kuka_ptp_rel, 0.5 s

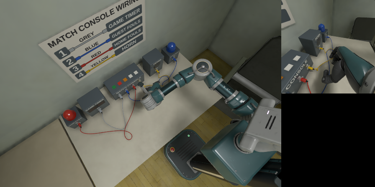R joints 94 0 -103 86 -119 114 4, 572 58 152, 58 -1 -82, -1 -100 0, 30, tips 16 16 107, 16 78 107, 6 44 74, -10 40 66, -22 39 60. Torso joints 614. Base. Camera 255 325 1042, 33 -20 -92, -60 -80 -4

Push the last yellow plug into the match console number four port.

END
